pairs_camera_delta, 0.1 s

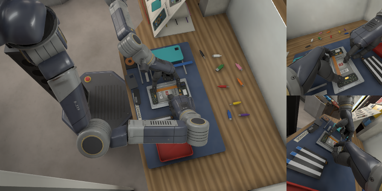R 128 61 931, 2 29 96, -17 -94 29, 0, tips 33 78 95, 29 110 121, 5 40 64, -10 38 58, -22 37 54. L 95 -35 960, 13 75 65, -98 22 -5, 58, tips 16 3 124, 16 -95 126, 6 -45 63, -10 -42 56, -22 -41 51. Base. Camera 920, -4 -37 -93

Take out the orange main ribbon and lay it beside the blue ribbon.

R: position x=+0 y=+5 z=+6 rotation rx=-2.0 ry=+0.4 rz=-0.1 thumb thumb_x=+0 thumb_y=+0 thumb_z=+1 index index_x=-1 index_y=-10 index_z=+3 middle middle_x=+0 middle_y=+0 middle_z=+1 ring ring_x=+0 ring_y=+0 ring_z=+0 little little_x=+0 little_y=-1 little_z=+1 | L: position x=+5 y=+0 z=+2 rotation rx=+0.2 ry=-0.2 rz=+0.0 grip=-14 thumb thumb_x=+0 thumb_y=-18 thumb_z=+1 index index_x=+0 index_y=+17 index_z=+1 middle middle_x=+0 middle_y=+0 middle_z=+0 ring ring_x=+0 ring_y=+0 ring_z=+0 little little_x=+0 little_y=+0 little_z=+0 | base forward=+0 left=+0 turn_left=+0.0
